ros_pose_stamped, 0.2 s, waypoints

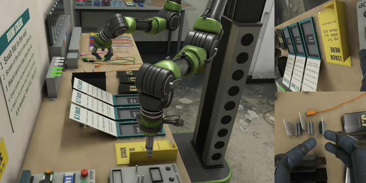R 550 -50 937, -1 -47 -88, -100 -1 2, 12, tips 0 -15 145, 12 14 147, -12 14 147. L 417 585 956, -24 -60 -77, 29 71 -64, 126, tips 0 75 145, 12 -74 147, -12 -74 147. Base. Camera 590 1213 1463, -15 -85 -50, -99 15 5
right_pose: {position: {x: 0.5502, y: -0.0496, z: 0.9371}, orientation: {x: 0.690, y: -0.682, z: 0.166, w: 0.178}}
right_gripper: {position: 0.0124}
right_thumb: {thumb_x: 0.0000, thumb_y: -0.0152, thumb_z: 0.1454}
right_index: {index_x: 0.0115, index_y: 0.0143, index_z: 0.1467}
right_middle: {middle_x: -0.0115, middle_y: 0.0143, middle_z: 0.1467}
left_pose: {position: {x: 0.4169, y: 0.5852, z: 0.9564}, orientation: {x: -0.179, y: -0.923, z: 0.335, w: 0.064}}
left_gripper: {position: 0.1261}
left_thumb: {thumb_x: 0.0000, thumb_y: 0.0752, thumb_z: 0.1454}
left_index: {index_x: 0.0115, index_y: -0.0741, index_z: 0.1465}
left_middle: {middle_x: -0.0115, middle_y: -0.0741, middle_z: 0.1465}
base: {forward: 0.0000, left: 0.0000, turn_left: 0.000}

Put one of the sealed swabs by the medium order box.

right_pose: {position: {x: 0.5496, y: -0.0497, z: 0.9233}, orientation: {x: 0.689, y: -0.682, z: 0.166, w: 0.178}}
right_thumb: {thumb_x: 0.0000, thumb_y: -0.0160, thumb_z: 0.1454}
right_index: {index_x: 0.0115, index_y: 0.0142, index_z: 0.1470}
right_middle: {middle_x: -0.0115, middle_y: 0.0142, middle_z: 0.1470}
left_pose: {position: {x: 0.4163, y: 0.5852, z: 0.9421}, orientation: {x: -0.179, y: -0.923, z: 0.336, w: 0.063}}
